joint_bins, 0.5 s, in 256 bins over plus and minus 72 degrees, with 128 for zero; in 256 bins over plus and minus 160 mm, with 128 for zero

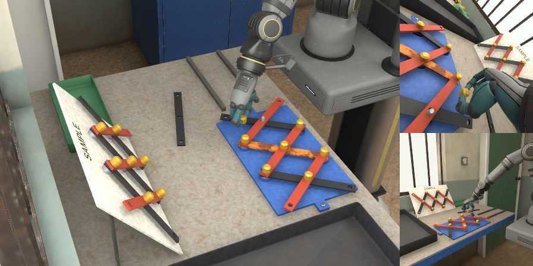R joints -39 14 -13 121 40 12 -44, 443 226 44, 0 -1 -100, 82 58 -1, 6, tips 15 25 91, 15 49 91, 5 38 52. Torso joints 478. Base. Camera 907 1035 830, -31 -68 -66, -92 40 2

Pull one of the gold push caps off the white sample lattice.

148 138 150 126 143 119 108 0 128 128 129 128 128 128 128 128 129 128 128 128 128
